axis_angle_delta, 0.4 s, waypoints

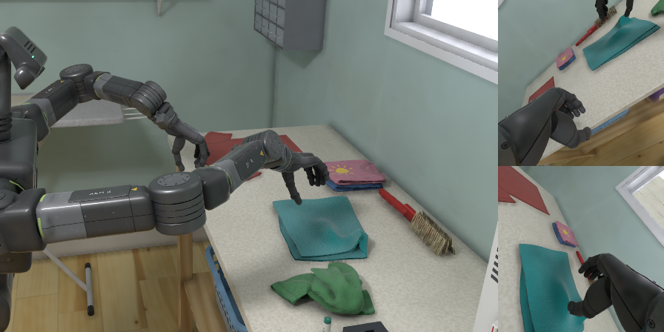R 730 -24 987, 38 -1 -92, 74 60 30, 60, tips 15 9 124, 21 85 125, 4 84 125, -12 85 121, -27 87 109. L 491 231 963, 0 0 -100, -100 0 0, 30, tips 15 -25 124, 21 -69 125, 4 -69 125, -12 -70 122, -28 -72 109. Base. Camera 195 -1266 1638, 27 87 -40, 96 -28 3

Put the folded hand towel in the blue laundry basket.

right position: -2.9 -5.1 -0.6; rotation: 0.13 0.63 -0.76 29.9; gripper: 5.9; thumb: 0.0 0.0 0.0; index: 0.0 0.0 0.0; middle: 0.0 0.0 0.0; ring: 0.0 0.0 0.1; little: 0.0 -0.1 0.0
left position: 0.0 0.0 0.0; gripper: 3.0; thumb: 0.0 -0.1 0.0; index: 0.0 0.0 0.0; middle: 0.0 0.0 0.0; ring: 0.0 -0.1 0.0; little: 0.0 0.0 0.0
base: 0.0 0.0 0.0
